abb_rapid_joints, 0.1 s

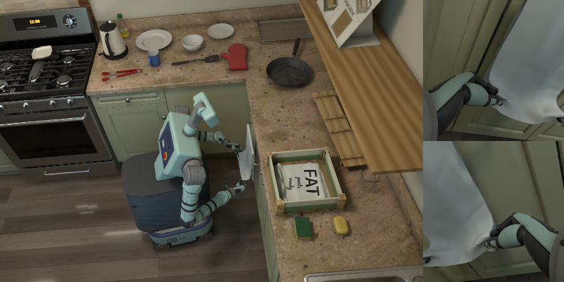R joints 6 20 -26 107 107 5 -24, 458 -68 488, 39 87 -29, 91 -41 0, 0, tips 13 34 106, 18 41 105, 4 39 106. L joints 12 24 -7 98 -87 37 159, 493 139 488, 9 -95 -29, -100 -9 0, 0, tips 13 -35 106, 18 -45 106, 4 -38 106. Torso joints 25. Base. Camera 110 -1339 2421, 9 65 -76, 97 -21 -7
T_ROB_R: MoveAbsJ [5.7,19.7,-26.3,106.8,107.1,5.2,-23.5], vmax, fine, tool0;
T_ROB_R: g_MoveTo 0.0;
T_ROB_R: Set_thumb [12.6,34.4,105.7];
T_ROB_R: Set_index [17.8,41.1,105.2];
T_ROB_R: Set_middle [4.1,39.4,106.3];
T_ROB_L: MoveAbsJ [12.5,23.7,-7.0,97.7,-86.9,37.4,159.2], vmax, fine, tool0;
T_ROB_L: g_MoveTo 0.0;
T_ROB_L: Set_thumb [13.4,-35.0,105.8];
T_ROB_L: Set_index [18.2,-44.5,106.2];
T_ROB_L: Set_middle [4.2,-38.3,105.7];
Set_torso [25.1];
Set_base [0.0,0.0,0.0];

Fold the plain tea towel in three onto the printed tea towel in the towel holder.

T_ROB_R: MoveAbsJ [8.0,28.0,-33.4,111.7,111.6,16.2,-28.1], vmax, fine, tool0;
T_ROB_R: Set_thumb [15.9,63.2,92.7];
T_ROB_R: Set_index [15.5,22.8,96.5];
T_ROB_R: Set_middle [4.1,30.1,100.7];
T_ROB_L: MoveAbsJ [10.5,25.4,-7.5,102.0,-89.1,35.6,163.4], vmax, fine, tool0;
T_ROB_L: Set_thumb [15.5,-64.9,91.8];
T_ROB_L: Set_index [15.7,-24.3,97.1];
T_ROB_L: Set_middle [4.3,-30.0,100.7];
Set_base [0.0,-0.2,0.0];
